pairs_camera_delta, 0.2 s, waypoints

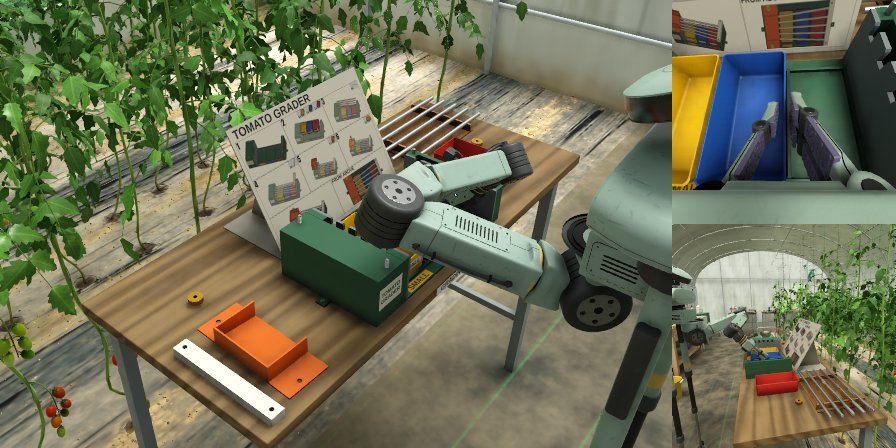R 200 -45 1558, -59 30 75, 64 -39 66, 14. Base. Camera 957, 0 -81 -59

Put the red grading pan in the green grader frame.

position x=+6 y=-6 z=-10 rotation rx=+0.0 ry=-0.1 rz=+0.0 | base forward=+0 left=+0 turn_left=+0.0
